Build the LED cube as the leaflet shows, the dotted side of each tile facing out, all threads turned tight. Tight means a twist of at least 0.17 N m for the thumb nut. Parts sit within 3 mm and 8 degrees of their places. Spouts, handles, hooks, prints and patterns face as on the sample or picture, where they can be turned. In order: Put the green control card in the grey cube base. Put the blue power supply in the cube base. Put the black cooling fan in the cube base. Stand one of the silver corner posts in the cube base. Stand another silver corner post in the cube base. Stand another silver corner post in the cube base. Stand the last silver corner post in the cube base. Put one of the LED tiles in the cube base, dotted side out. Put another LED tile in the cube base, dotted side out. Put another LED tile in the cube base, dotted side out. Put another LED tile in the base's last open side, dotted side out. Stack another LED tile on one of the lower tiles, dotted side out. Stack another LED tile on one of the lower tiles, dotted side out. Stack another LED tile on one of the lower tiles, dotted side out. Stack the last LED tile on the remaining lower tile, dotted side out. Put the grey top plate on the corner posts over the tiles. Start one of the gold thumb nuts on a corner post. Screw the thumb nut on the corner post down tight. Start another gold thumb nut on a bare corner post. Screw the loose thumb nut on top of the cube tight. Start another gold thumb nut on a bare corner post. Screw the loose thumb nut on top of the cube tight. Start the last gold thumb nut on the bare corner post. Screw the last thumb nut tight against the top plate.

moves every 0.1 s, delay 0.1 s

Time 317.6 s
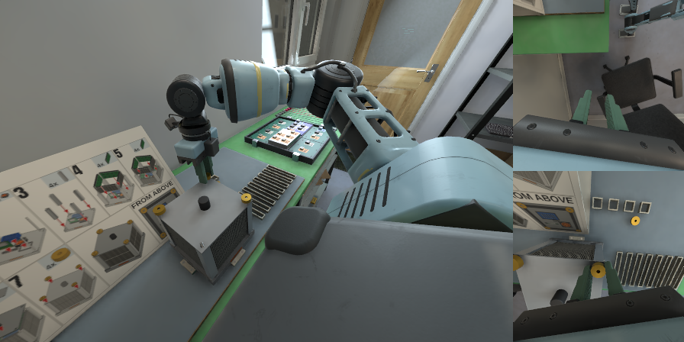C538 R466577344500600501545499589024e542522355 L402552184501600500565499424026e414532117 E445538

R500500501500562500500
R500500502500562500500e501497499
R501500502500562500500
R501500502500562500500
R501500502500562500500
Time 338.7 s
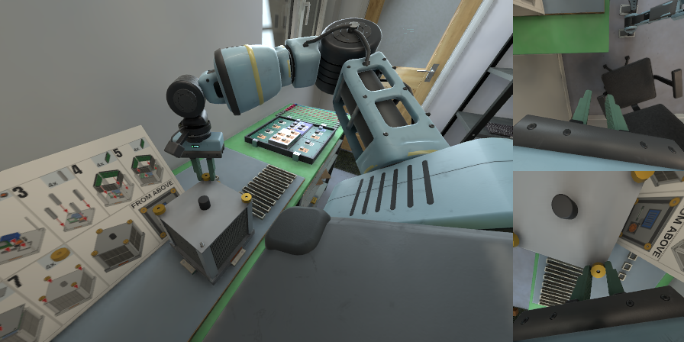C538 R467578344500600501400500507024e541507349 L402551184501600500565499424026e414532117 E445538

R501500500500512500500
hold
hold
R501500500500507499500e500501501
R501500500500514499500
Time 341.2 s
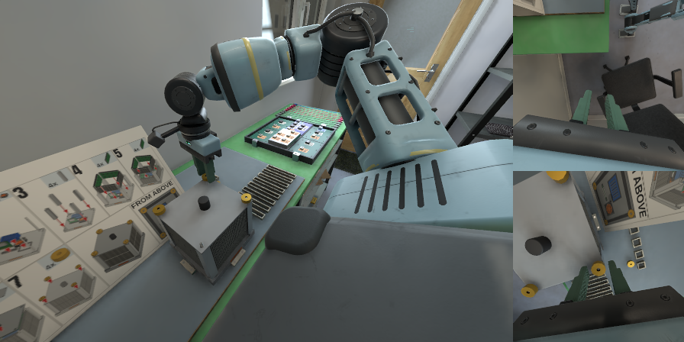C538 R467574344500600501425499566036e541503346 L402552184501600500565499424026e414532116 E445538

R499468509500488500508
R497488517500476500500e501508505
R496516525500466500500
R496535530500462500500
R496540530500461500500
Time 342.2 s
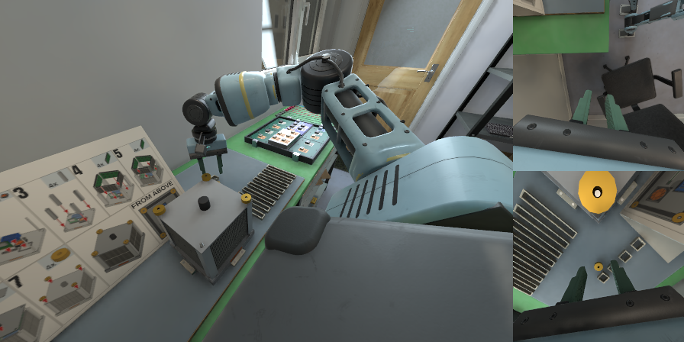C538 R463596370501600500411500454044e535521354 L402552184501600500565499424026e414532116 E445538

R497536521501470501500
R498528514501479501500
R499520508500488500500
R500510503500495500500
R500503501
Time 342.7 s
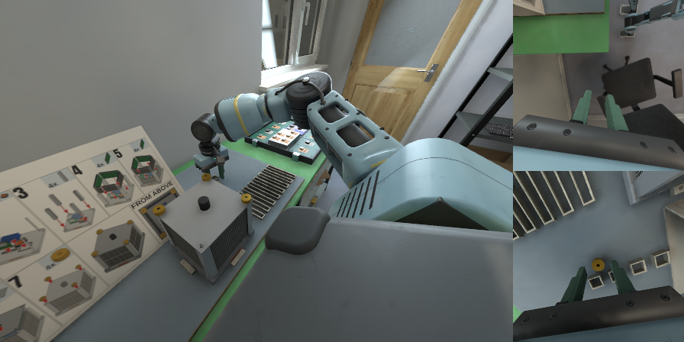C538 R463609377500600500432500427044e531529355 L402552184501600500565499424026e414532116 E445538

hold
hold
R500505500
R500510500
R500512500
R500511499
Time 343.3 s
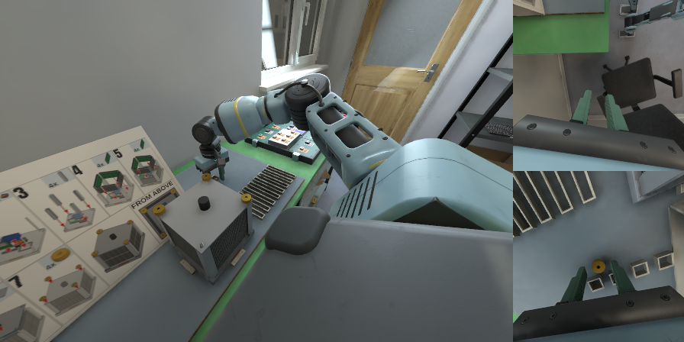C538 R463612377500600500432500427044e531531355 L402552184501600500565499424026e414532116 E445538

hold
R500502500
hold
R500500500500500500460
R500500500500500500460
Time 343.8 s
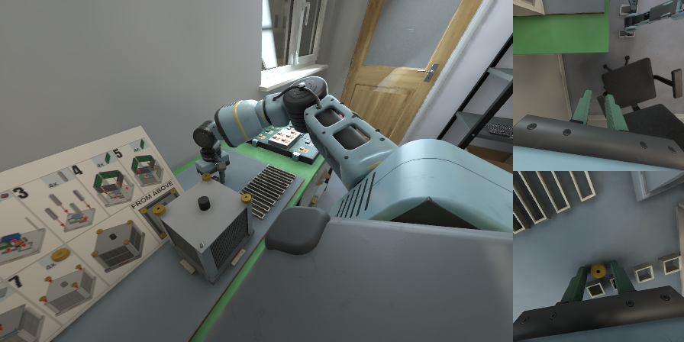C538 R463614377500600500432500427040e530531355 L402552184501600500565499424026e414532116 E445538

R500500500500500500460
hold
hold
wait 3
R500492500
R500481500
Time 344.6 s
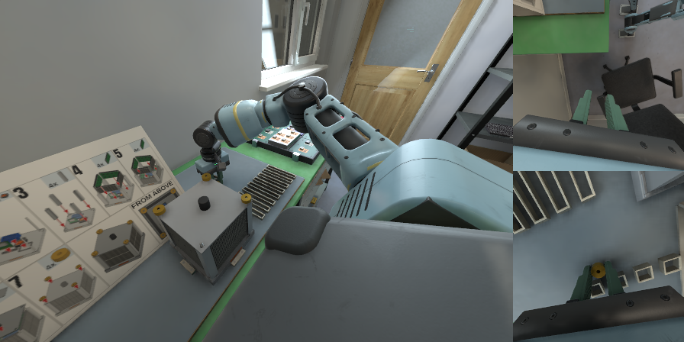C538 R463614377500600500432500427023e530531355 L402552184501600500565499424026e414532116 E445538

R500466500
R500456500
R500448500e509482497
R500445500
R500444498500497500500
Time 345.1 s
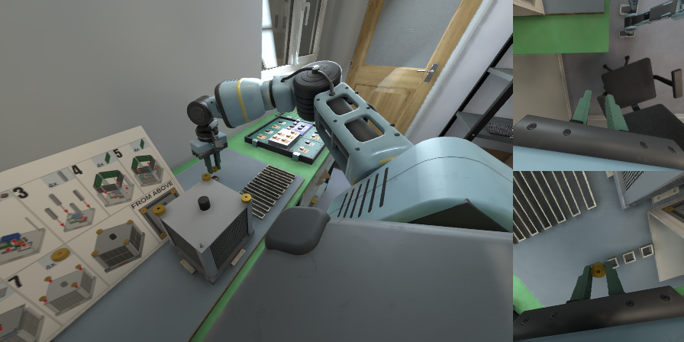C538 R463590377500600500431500427023e535521353 L402552184501600500565499424026e414532116 E445538

R500446494500491500500
R502456487500480500500
R503468480500469500500
R504481477500463500500
R504490476500461500500
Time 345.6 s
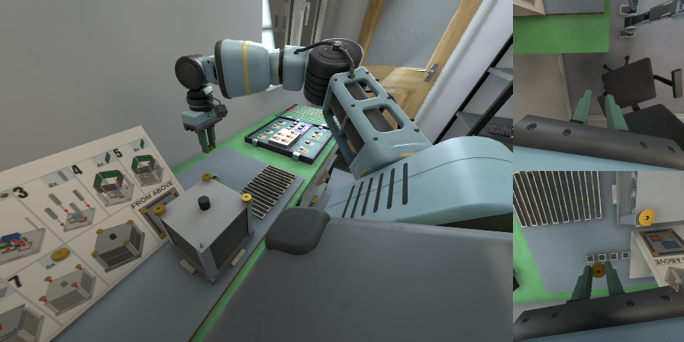C538 R464569369499600501467500405023e539513351 L402552184501600500565499424026e414532117 E445538

R504497475500461500500
R504498475500460500500e508503502
R504499475500460500500e507506503
R504500475499461500500e506504502
R504500475499461500500
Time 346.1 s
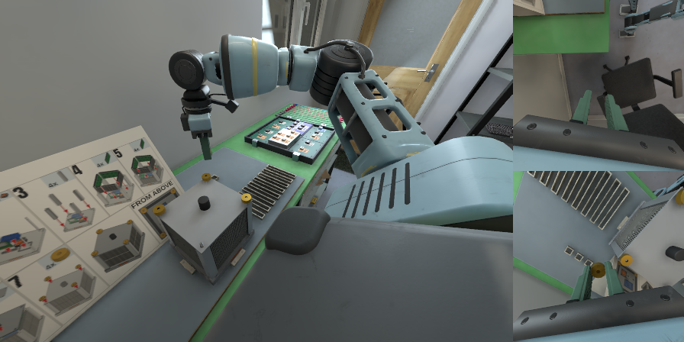C538 R466568357499600500533501405023e542515352 L402552184501600500565499424026e414532117 E445538

R503499475500461501500
R503499475500461501500
R504499475500461500500
R504499475500461500500
R504499475500461500500e499503501
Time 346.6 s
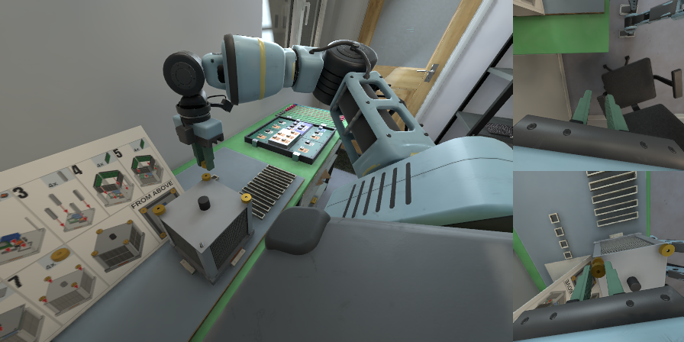C538 R468568342500600500591500458023e544515352 L402552184501600500565499424026e414532116 E445538

R504499475499461500500e499505502
R504500476499461500500
R504500476500460500500
R504499475500460500500
R504499474500461500500
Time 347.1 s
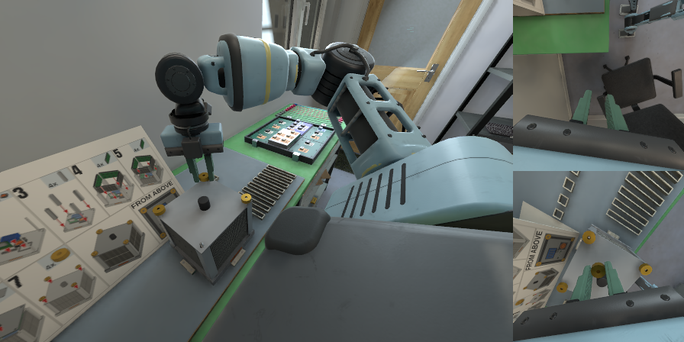C538 R470567329501600500596500529023e543515352 L402552184501600500565499424026e414532116 E445538

R504499475500461501500e494502500
R504500475500461501500e493503500
R504500475500461500500e492502500
R504499475500461500500
R504498475499461500500
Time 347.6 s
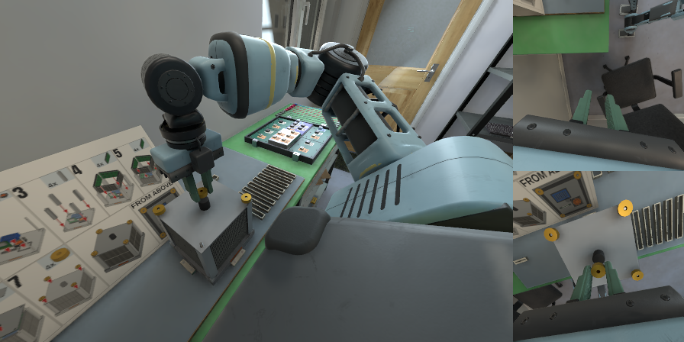C538 R472567315501600501552499586023e539515352 L402552184501600500565499424026e414532116 E445538

R504499475499461500500
R503499475500461500500
R503499475500460501500e487501498
R504500475500460501500e486503498
R504502476500462500500e486503499
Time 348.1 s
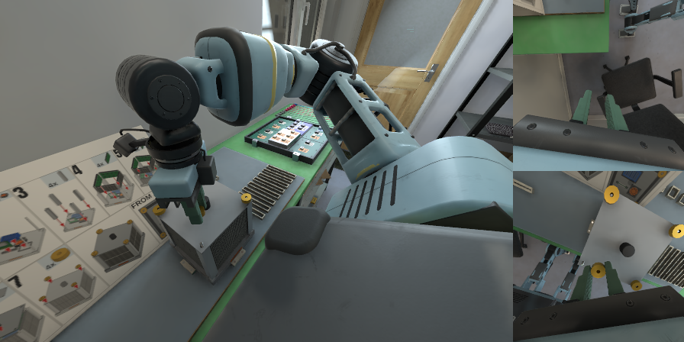C538 R474567302500600501481499598023e533515351 L402552184501600500565499424026e414532117 E445538

R503504478500466500500
R502510486500477500500
R501515494500490500500
R501511499499497500500
hold
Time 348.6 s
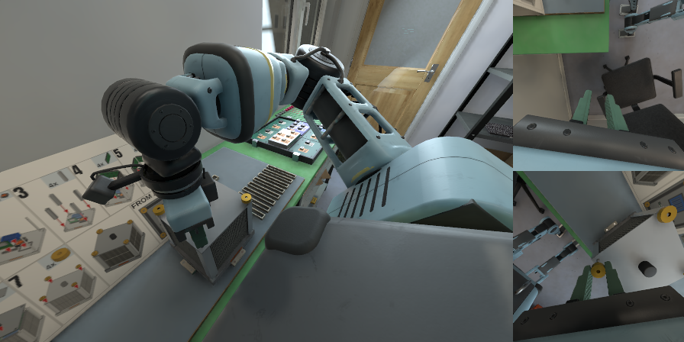C538 R475572296500600501448499585023e528517351 L402552184501600500565499424026e414532116 E445538

R500500500
hold
hold
R499504500501499500500
R499508500501497501500
R500508499
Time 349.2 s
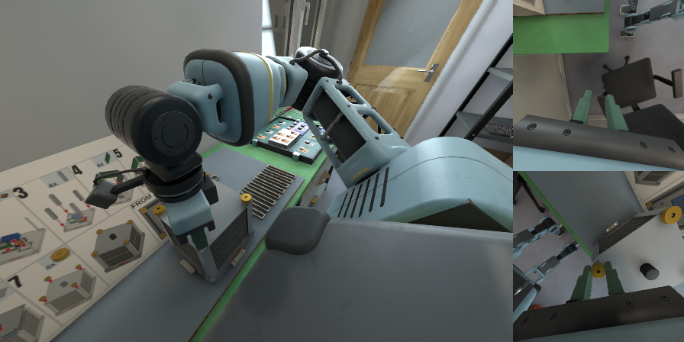C538 R475573295500600501447499584023e528517351 L402552184501600500565499424026e414532116 E445538

R500505500
R500505500
R500506500
R500505500
R500504500
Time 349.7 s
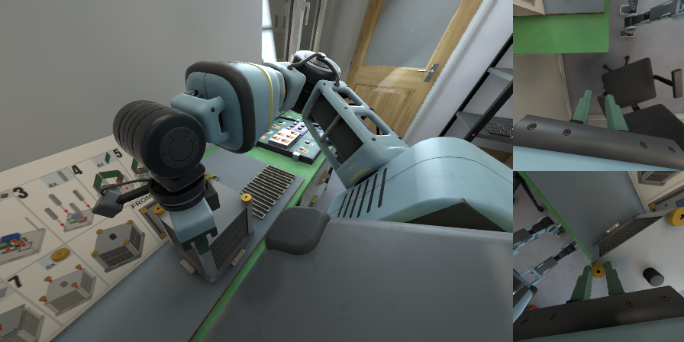C538 R475576295499600501445499584023e527519351 L402552184501600500565499424026e414532116 E445538

R500503500
hold
hold
R500501500500516500500e500500500
R500501500500533500500
R500501500500547500500e501493498
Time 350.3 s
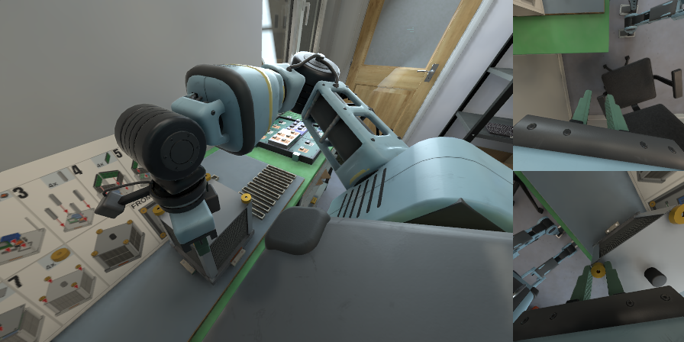C538 R475577295500600501453499588023e527519351 L402552184501600500565499424026e414532116 E445538

R500501500500556500500
R500501500500560500500e502490497
R500501500500561500500
R500501500500561500500e502489496
R500501500500561500500
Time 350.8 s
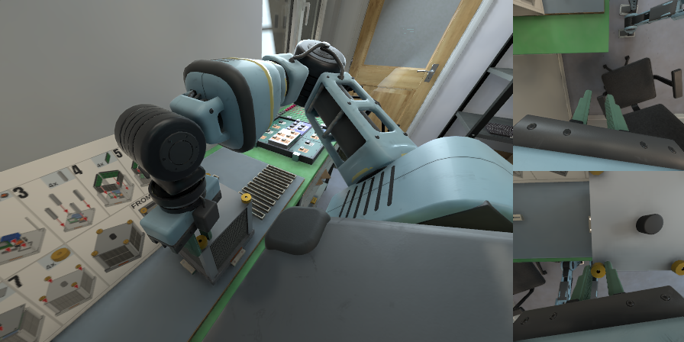C538 R475577295500600502558499581023e528512349 L402552184501600500565499424026e414532117 E445538

R500501500500561500500e502489496
R500501501500561500500
R500501501500560500500e502490496
R500501501500561500500
R500501501500561501500
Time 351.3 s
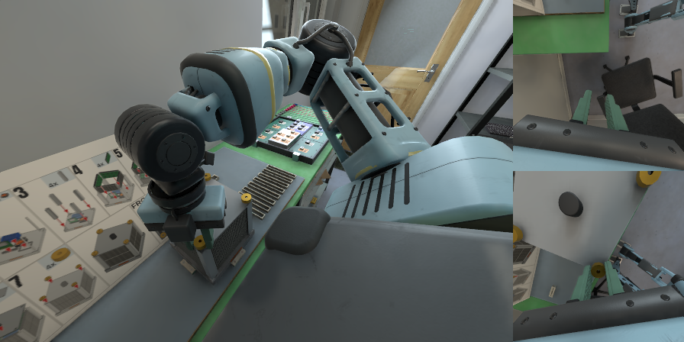C538 R475577295500600501599500484023e529506346 L402552184501600500565499424026e414532117 E445538

R500501500500561501500e503487493
R500501500500560500500
R500501500500560500500
R500501500500561500500e502485491
R500501500500561500500
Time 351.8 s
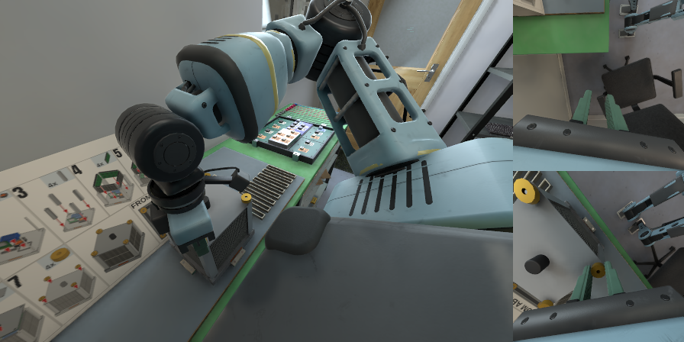C538 R475577295500600502528502404023e531498341 L402551184501600500565499424026e414532117 E445538

R501501500500561500500
R500501500500561500500e501483488
R500501499500559501500
R500501499500558501500e501489491
R500501499500558501500e500497497
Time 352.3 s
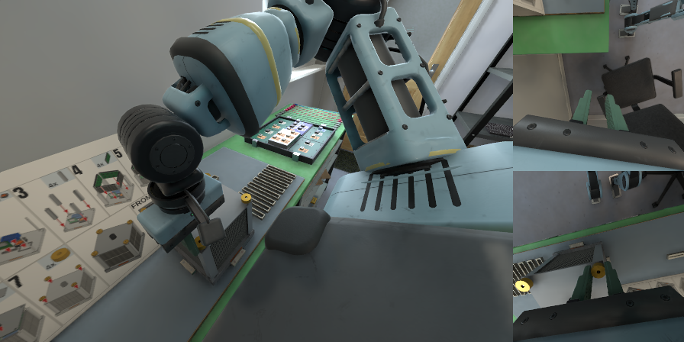C538 R475577295500600502427501432022e531490335 L402552184501600500565499424026e414532116 E445538

R500501499499558500500e500500500
R500501499499558501500e500500500
R500501499500557501500e500501501
R500501499500552501500e500502501
R500501499499544501500e500501500
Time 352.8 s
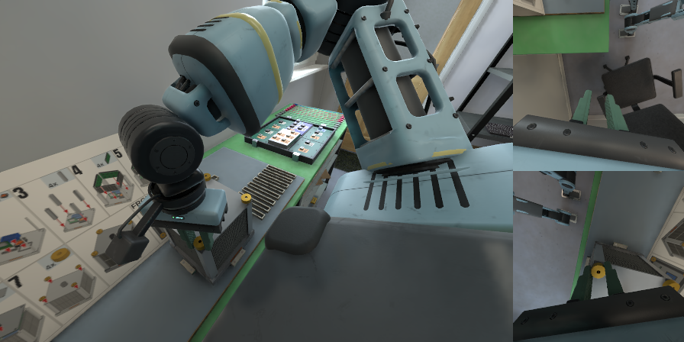C538 R475577295500600502405500530022e531490335 L402552184501600500565499424026e414532116 E445538

R500501499500529501500e500500500
R500501499500512500500
hold
R500501499500500500500
hold
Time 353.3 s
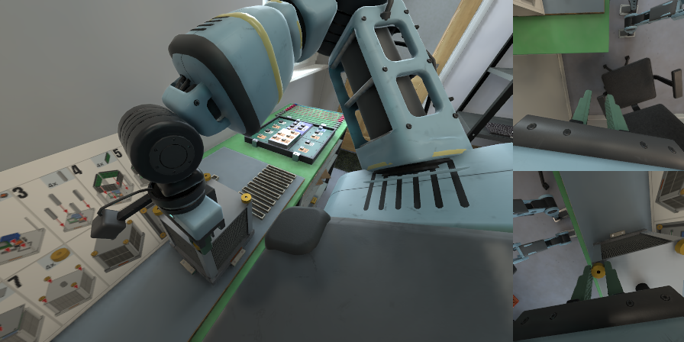C538 R475577295500600502421499562022e531490335 L402552184501600500565499424026e414532116 E445538

R500501499500499500511
hold
hold
hold
hold
R500500501500489500500e500513511
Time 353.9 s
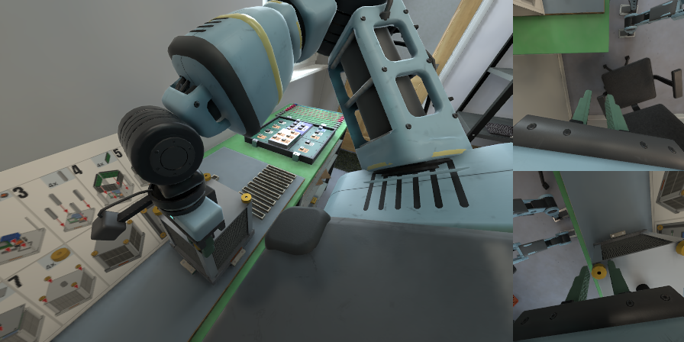C538 R475577295500600502421499561033e531490335 L402552184501600500565499424026e414532116 E445538

R500500501500473500500
R500500501499458500500e499519515
R500499500500446500500e497527519
R500500500500441500500e496529518
R500501500500440499500
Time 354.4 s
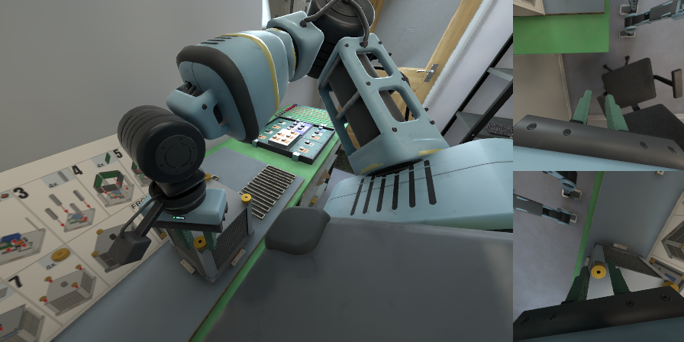C538 R475578295500600501401500486033e530502344 L402552184501600500565499424026e414532116 E445538

R500500500500440500500e497516508
R500500500500439500500
R500500500500439500500e498514507
R500500500500439500500
R500500500500440500500e498513505
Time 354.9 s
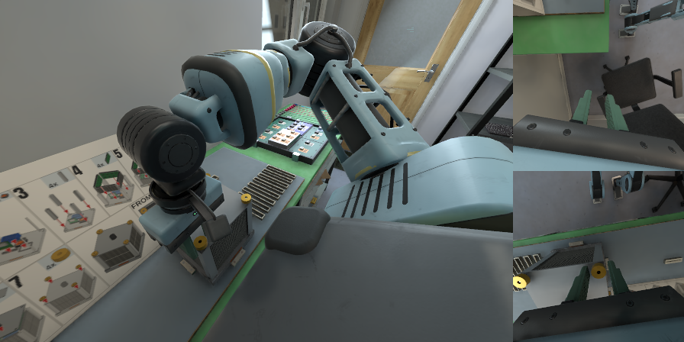C538 R475578295500600501469501405033e529510348 L402552184501600500565499424026e414532116 E445538

R500500500501440500500
R500500500501439500500e497513505
R500500500500439500500
R500501500500439499500e497511504
R500500500501439500500
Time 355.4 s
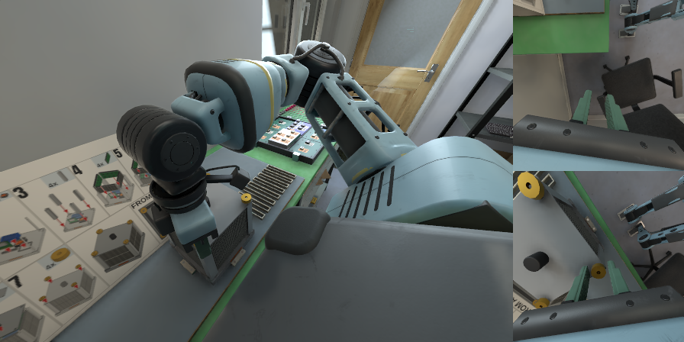C538 R475577295500600501572501431033e528516350 L402552184501600500565499424026e414532116 E445538

R500500500500442500500e498510503
R500500500500445500500
R500501500500445500500
R500500500500443500500
R500500500500441500500e498508502
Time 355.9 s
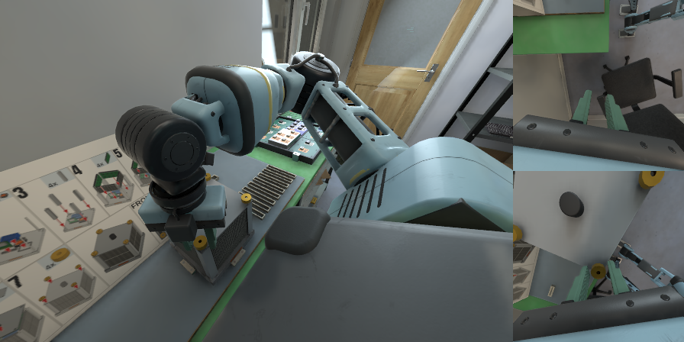C538 R475577295500600501596500529033e527519351 L402552184501600500565499424026e414532116 E445538

R500500501500439500500
R500500501500439500500e498512503
R500500500500440500500
R500500500500440500500e497511502
R500500500500439500500
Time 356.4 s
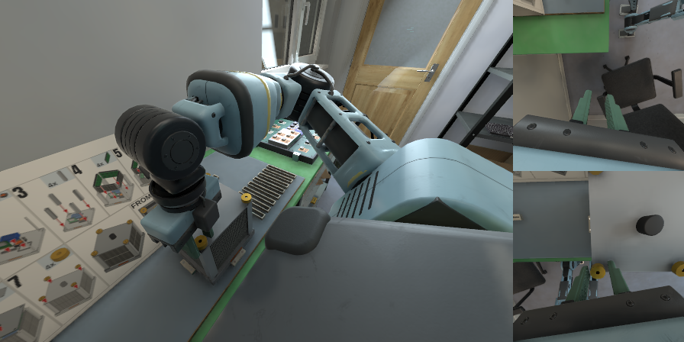C538 R475577296500600501517499599033e526525352 L402551184501600500565499424026e414532117 E445538

R500500500500443500497e498509502
R500500500500452501500
R500500500500465500470
R500500500500483500500
hold
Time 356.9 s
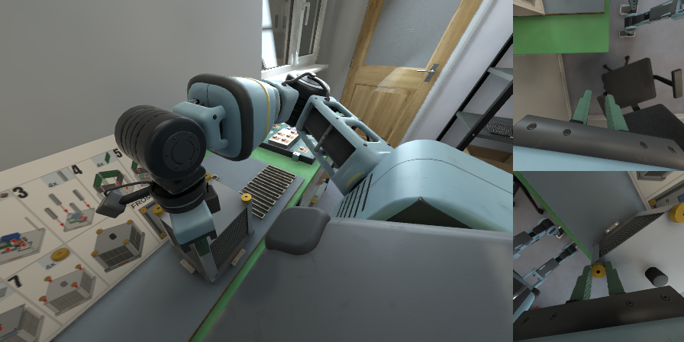C538 R475577295500600501445499584024e525527353 L402552184501600500565499424026e414532117 E445538

hold
R500500501500507500500
R500500501500522500500e500498499
R500500501500539500500
R500500501500552500500e502494499
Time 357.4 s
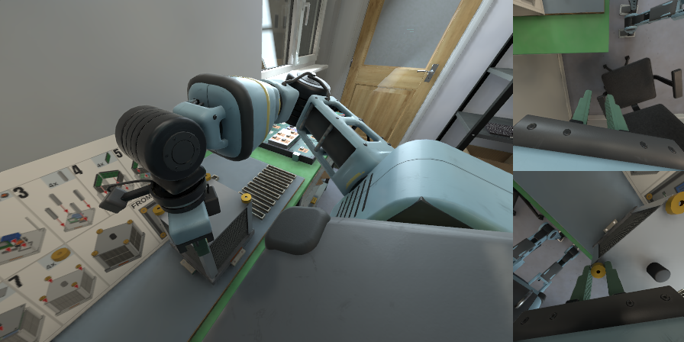C538 R475578295500600501472499596024e526526353 L402552184501600500565499424026e414532117 E445538

R500500501500559500500
R500500501500561500500e502492498
R500500501500562500500
R500500501500562500500e501491497
R500500501500562500500
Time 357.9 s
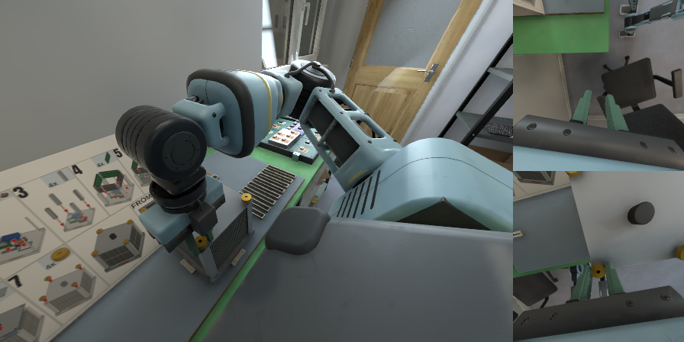C538 R475577295500600501573499569024e527522352 L402552184501600500565499424026e414532117 E445538

R500500502500562500500e503491498
R500500502500562500500
R500500502500562500500e502491497
R500500502500562500500
R501500502500561500500e502490496
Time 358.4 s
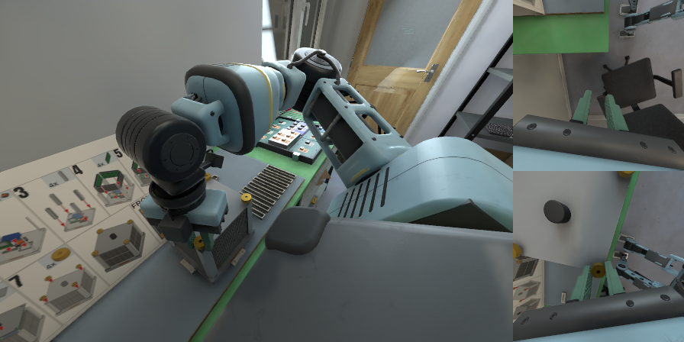C538 R475578295499600501593501464024e528516350 L402552184501600500565499424026e414532117 E445538

R501500502500561500500
R501500501500562500500e502490496
R501500501500562499500
R501500501500562499500e502488495
R501500501500562500500
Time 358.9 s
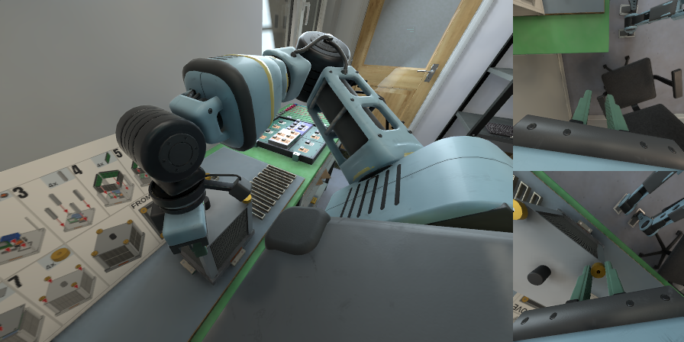C538 R475577295499600501509501400024e529510348 L402552184501600500565499424026e414532117 E445538

R501500501500562500500e502488495
R501500500500561500500
R501500500500561500500e502487494
R501500500500561500500
R501500500499561500500
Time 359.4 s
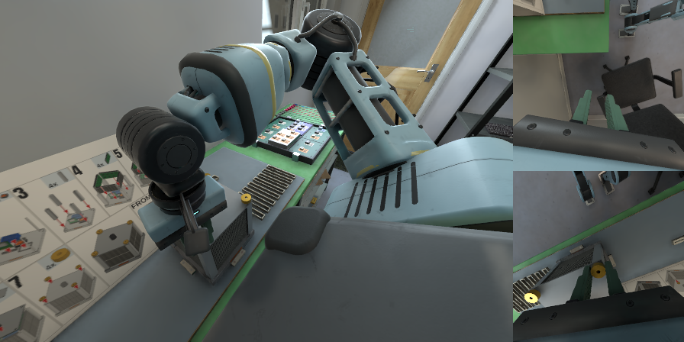C538 R475578296500600502420501440024e530505345 L402552184501600500565499424026e414532116 E445538

R500500500499561500500e503486492
R500500500500561500500
R500500499500556501500e502487491
R500500499500548501500
R500500500500535500500
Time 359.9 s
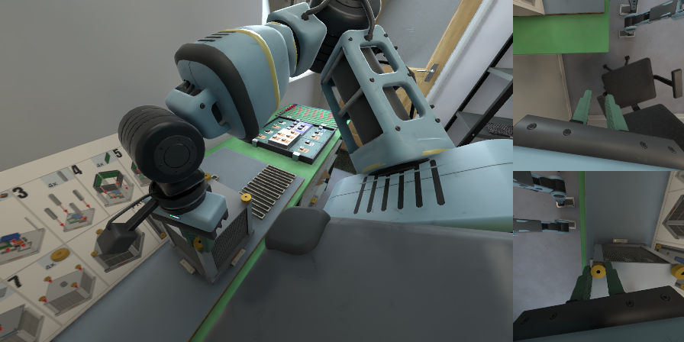C538 R475577296500600501413499549024e531495340 L402552184501600500565499424026e414532116 E445538

R499500500500517500500
hold
hold
R499500500500500500510
R499500500500500501509
